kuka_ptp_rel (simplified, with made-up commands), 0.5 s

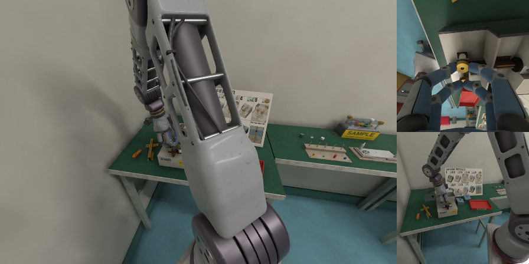R joints 20 29 111 -15 52 54, 702 -211 928, -26 -13 -96, 44 -90 0, 18, tips 19 -17 146, 18 17 146, -18 7 142, -18 -6 142. Torso joints 403. Base. Head -50 37. Camera 270 123 1388, 51 -62 -60, -77 -64 0

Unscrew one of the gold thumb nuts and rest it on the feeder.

PTP_REL {A1 -0.73, A2 -5.64, A3 10.59, A4 -13.97, A5 -20.23, A6 -47.97}
GRIP(3.3)
